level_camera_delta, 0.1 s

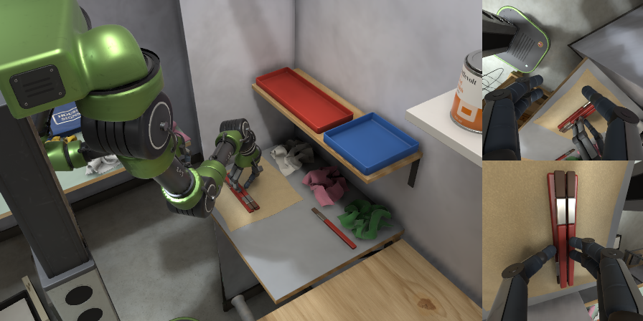R -68 1063 1136, -23 96 -13, -81 -26 -53, 19, tips 0 -19 146, 12 18 146, -12 17 147. L -262 995 1131, 8 100 3, 43 -6 90, 59, tips 0 39 145, 12 -38 147, -12 -38 147. Base. Camera 1997, -4 64 77, 100 7 0

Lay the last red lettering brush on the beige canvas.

R502495500500500499503t500497500i500502500m500503500 L500500500500500500501t500500500i500500500m500500500 B500500500
